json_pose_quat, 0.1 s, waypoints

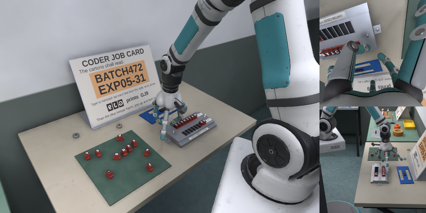R 429 -253 63, 2 -2 -100, 100 -3 2, 92, tips 0 -22 146, 112 -36 129, 13 18 149, -69 95 129, -112 -36 129. Camera 174 427 604, 33 -77 -55, -90 -43 6
{"arm": {"position": [0.429, -0.253, 0.063], "rotation": [0.015, 0.717, 0.697, 0.000], "gripper": 0.092, "thumb": [0.000, -0.022, 0.146], "index": [0.112, -0.036, 0.129], "middle": [0.013, 0.018, 0.149], "ring": [-0.069, 0.095, 0.129], "little": [-0.112, -0.036, 0.129]}}

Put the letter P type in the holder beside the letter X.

{"arm": {"position": [0.492, -0.197, 0.061], "rotation": [0.008, 0.601, 0.799, -0.001]}}
